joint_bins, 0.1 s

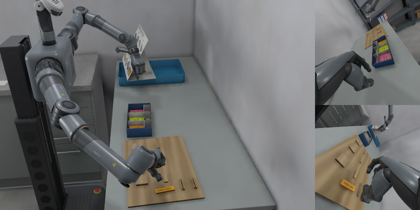R joints 34 78 -55 34 -27 89 34, 520 -575 115, 42 12 -90, 1 99 13, 21, tips 17 20 108, 26 72 109, 6 44 75, -13 40 67. L joints 93 103 -101 129 127 -37 -45, 464 231 173, 4 -8 -100, -38 92 -8, 10, tips 17 -28 124, 25 -65 125, 6 -44 75, -13 -40 67. Torso joints 695. Base. Camera 454 -1511 909, 6 88 -47, 100 -9 -3

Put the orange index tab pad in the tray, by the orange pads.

129 128 126 128 129 128 128 55 128 128 128 128 128 128 128 128 128 128 128 128 137 130 124 128 130 124 130 26 128 128 128 128 128 128 128 128 128 128 128 128 121 128 128 128
